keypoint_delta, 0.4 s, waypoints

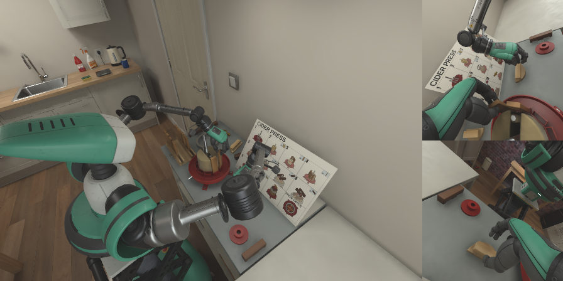R 66 756 516, 0 100 -1, -84 0 -54, 44, tips 15 18 124, 24 76 125, 6 76 125, -10 40 66, -21 38 59. L -33 659 696, -4 100 2, -93 -4 37, 6, tips 14 -36 124, 23 -57 125, 6 -57 125, -10 -43 56, -22 -41 51. Base. Camera 831, -7 64 76, 99 11 0

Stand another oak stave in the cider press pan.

R500500500t500500500i500500500m500500500r500500499l500500500 L499510499506500498495500502t502481493i498511496m500509496r500501500l500500500 B500500500
